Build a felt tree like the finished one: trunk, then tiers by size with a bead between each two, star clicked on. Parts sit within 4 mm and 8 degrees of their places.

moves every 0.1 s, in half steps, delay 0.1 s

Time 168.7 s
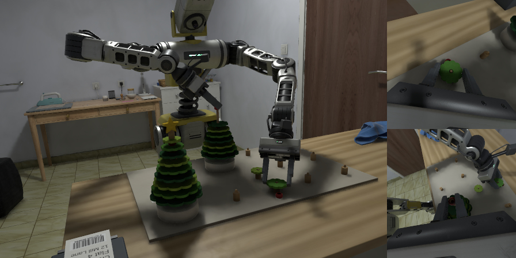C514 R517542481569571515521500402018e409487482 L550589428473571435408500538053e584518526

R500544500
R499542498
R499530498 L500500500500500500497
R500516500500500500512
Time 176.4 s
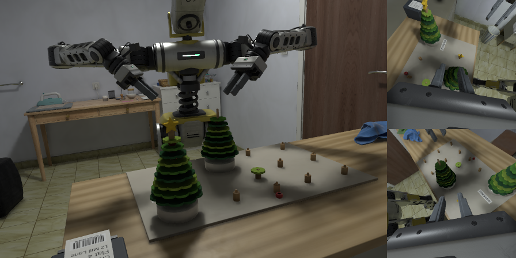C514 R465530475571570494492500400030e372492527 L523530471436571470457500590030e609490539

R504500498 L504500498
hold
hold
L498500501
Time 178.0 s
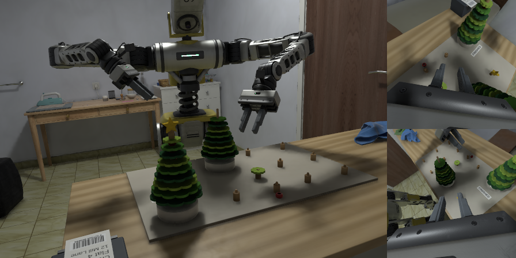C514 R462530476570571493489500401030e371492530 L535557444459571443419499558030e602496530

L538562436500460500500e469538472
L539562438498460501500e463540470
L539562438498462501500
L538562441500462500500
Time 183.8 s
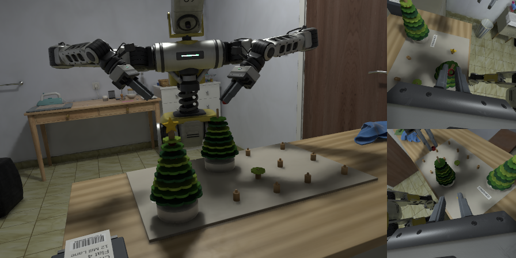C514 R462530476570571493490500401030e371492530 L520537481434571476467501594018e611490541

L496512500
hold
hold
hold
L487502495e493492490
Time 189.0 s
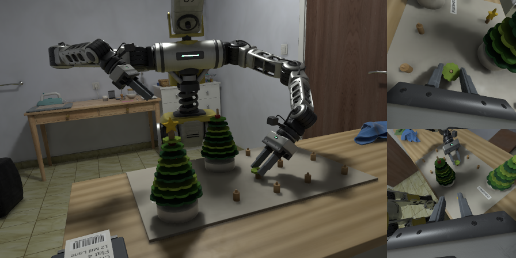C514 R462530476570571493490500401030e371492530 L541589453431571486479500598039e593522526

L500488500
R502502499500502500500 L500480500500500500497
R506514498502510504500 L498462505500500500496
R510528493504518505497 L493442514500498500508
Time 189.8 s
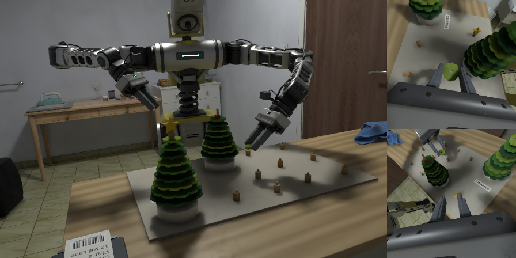C514 R466540474563576482468504405024e373492526 L537569460432571483476500597036e602511531

R517548489508536509500 L469414554501496502500
R519550488508536509500e531486456 L468414553500496500500
R517550489507536510500 L468414553500494500500
R518550490507536510500 L469420554503492501500
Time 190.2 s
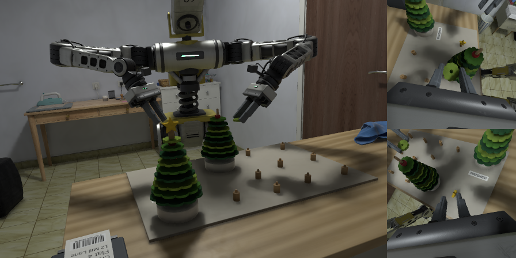C514 R470551472550581471443506418024e378490519 L530549472432571479472501596036e610498539

R518550490508536509500 L468444553503490501500
R517550489508536509500 L471470545500490500500
R515550489509536511500 L479496526500494500500
R516550491509536511500 L489510509
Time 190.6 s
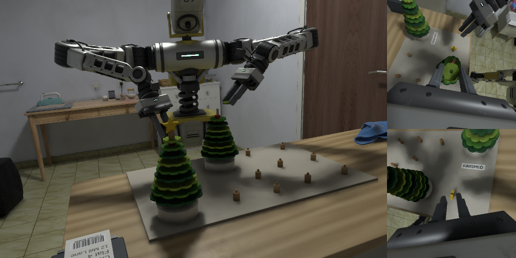C514 R474562470535587465423505436024e387491508 L524539482434571475465501594036e612490544

R518550492507536510500e561518455 L494512500
R517548493507534510500e559516460
R513540495508530508500e552518469
R511532495504524505500e536516478
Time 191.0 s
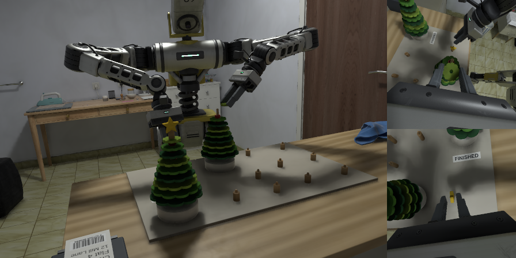C514 R478573468518591463409501458024e400495498 L522541483434571475465500594036e612490544

R506526500502512504500
R501520502
R499512503
hold
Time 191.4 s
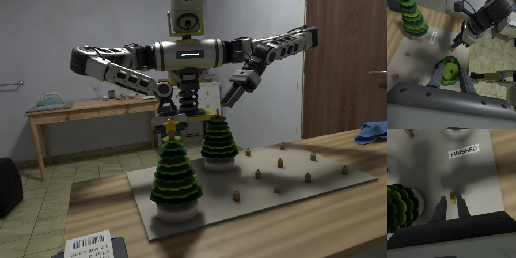C514 R479578468513592463406500466024e406498495 L523541483434571475465500594036e612490544

hold
R500514500500500500497
R500526500 L497500499
R500532500502502499500 L482502493
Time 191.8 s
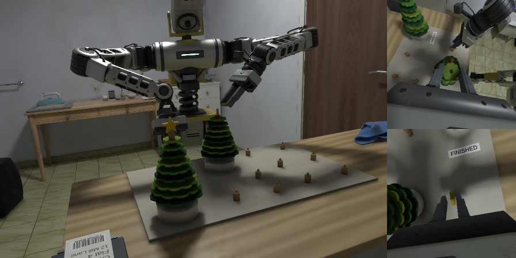C514 R479580468513592463406500466021e406499495 L522541483434571475465500594036e612490544

R500532500500502500497 L466504486
R500532500 L461504484
R499526498499500498497 L466504486
R500514500 L482510493
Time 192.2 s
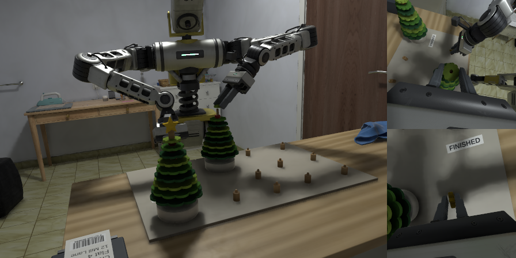C514 R479587468513592463406500467015e408503494 L516541480434571475465500594036e608489538

R500504500500500500497 L495518498
L500524500
R500500500500500500497 L502530499500498500500
L500520500
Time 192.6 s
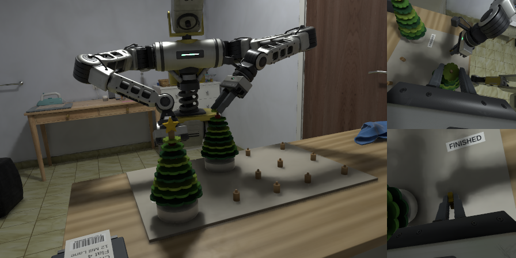C514 R479588468513592463406500466011e408505495 L514546479434571475465500594036e607490535

L502512499500500500516
R500498500
R500494500
R500488500
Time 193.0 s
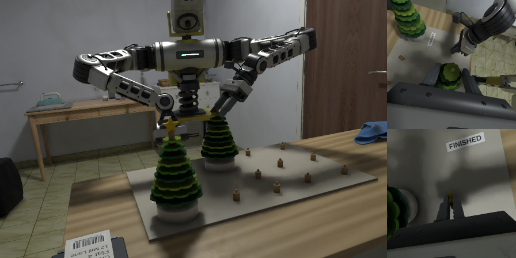C514 R479588468513592463406500466009e408505495 L514548479434571475464500593052e607492535

R500480500e499482498 L498498501
R502462499500498500500 L500488500e498488501
R505446502500494500500 L505476502
R512442503500482500500 L524470510
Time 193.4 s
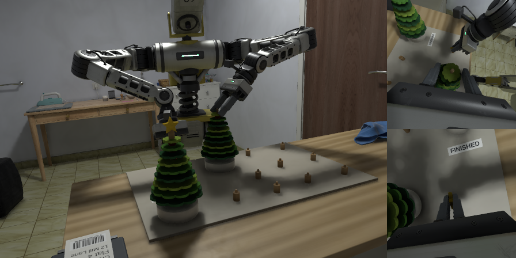C514 R479581468514592463406500465009e407501494 L514546479434571475464500593052e607491535

R519450505501470502500 L547472515
R526456506500466500500 L569472514500498500500
R526462506500464500500 L583470512500496500497
R525466507500464500500 L588468508500494500500
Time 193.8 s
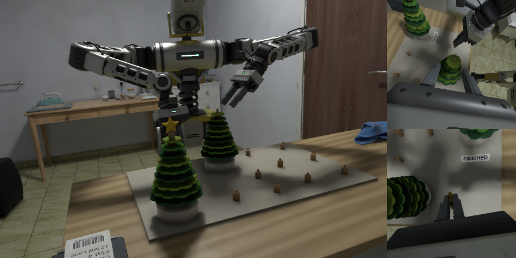C514 R484571469521592467416500446009e405494495 L526540482434571474463500593052e612490544

R526466506500466500500e504474500 L585470505500494500497
R526466506500466500500e504472500 L571474503500496500500
R525464507500464500500 L553480502500498500497
R525464507500464500500 L529490501
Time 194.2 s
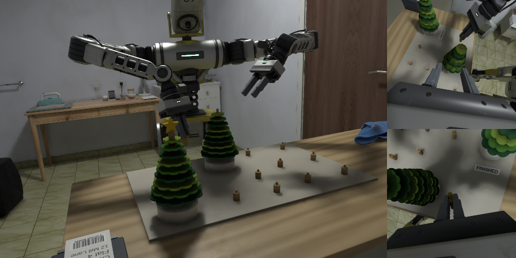C514 R489563471529592474433500425009e406489496 L543533483435570471460500592043e618492558

R525466507502464499500 L508496499500498500497
R525466507500464500500
R525466507500464500500 L500502500500500500497
R524466510500464500500
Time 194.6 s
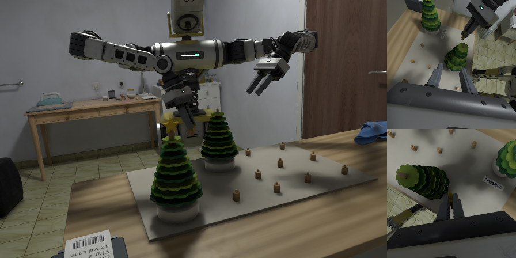C514 R495555472535592483456500410009e407486496 L545532483435570471459500591037e619492561

R523464508500464500500 L500500500502500499497
R523464508500464500500
R523466508500464500500 L500500500500500500497
R523466508500464500500
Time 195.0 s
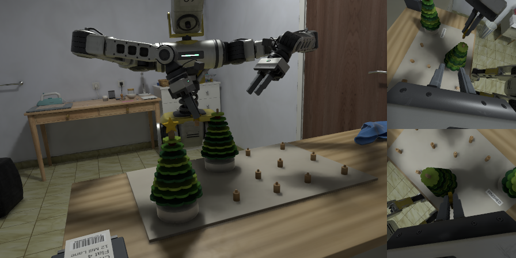C514 R500547474539592493482500402009e409484495 L545533483435571471459500591031e619492560

R523466508500464500500
R523466508500464500500e524488494
R523466508500466500500e524488494
R521464508500466500500
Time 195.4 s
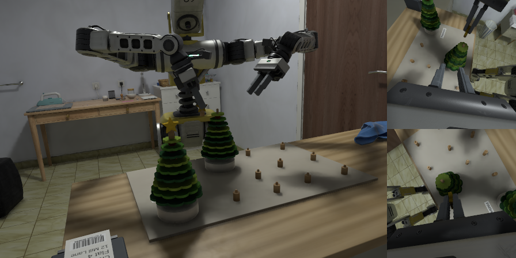C514 R505540476539592504509500400009e414483493 L545533483435571471459500591031e619492561

R521466508500466500500
R518472507500470500500
R513482505500478500500
R506498504500488500500
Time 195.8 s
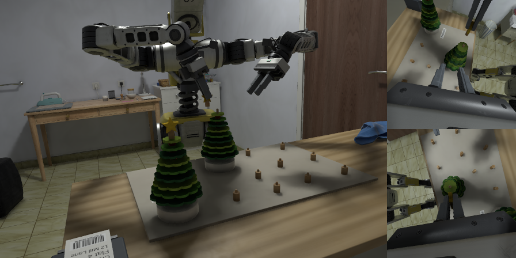C514 R509533477537592513533500405009e419482492 L545533483435571471459500591031e619492561

R503510501
R500512500
hold
hold
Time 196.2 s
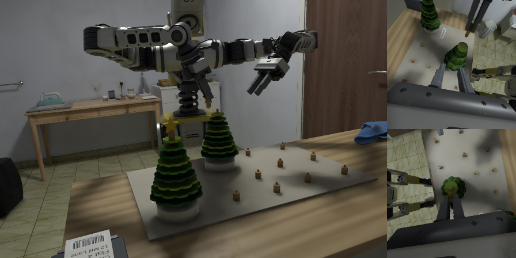C514 R510534478536592514536500407009e421483491 L545533483435571471459500591031e619492561

hold
R516502506
R531502513
R536502513
R530504509
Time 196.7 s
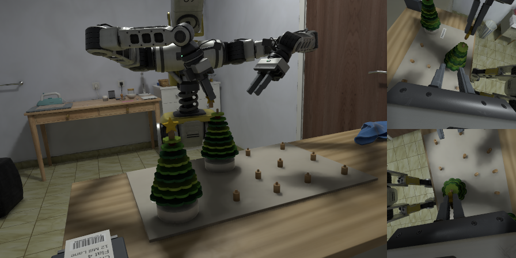C514 R513535479536592514536500407009e423483491 L545533483435571471459500591031e619492561

R517514504
R505520502
R500514500
R499506498499500498496
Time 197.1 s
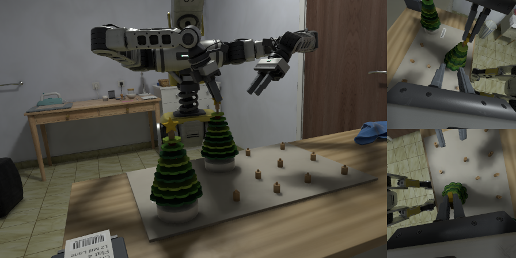C514 R517537481536592514536501407010e427484490 L545533484435571471459500591031e619492561

R499500498499500498508
hold
hold
R500500500498500501508
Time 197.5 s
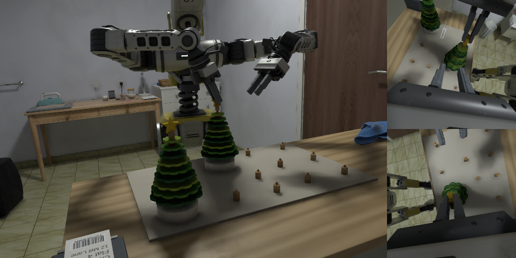C514 R517538481537592514536500407011e426484490 L545533484435571471459500591031e619492561

hold
hold
R499504498500500500490
R499510498
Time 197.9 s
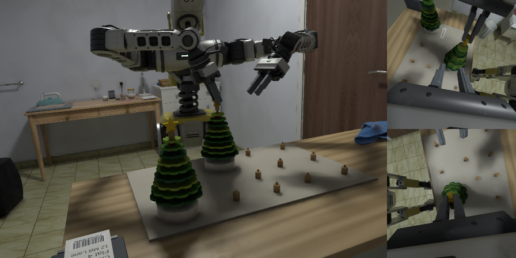C514 R517538481537592514536500407012e426484490 L545533484435571471459500591031e619492561

R500514500
R502516499
R502516499
R503522501
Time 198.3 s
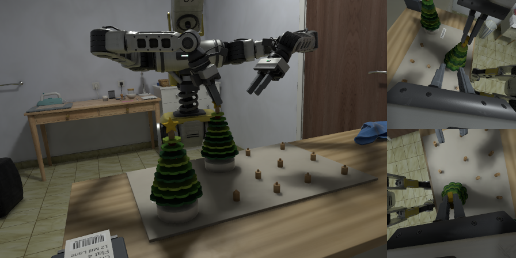C514 R517539481537592514536500407011e426485490 L545532484435571471459500591031e619492561

R504526500
R504530500
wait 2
R502518499
R502508499
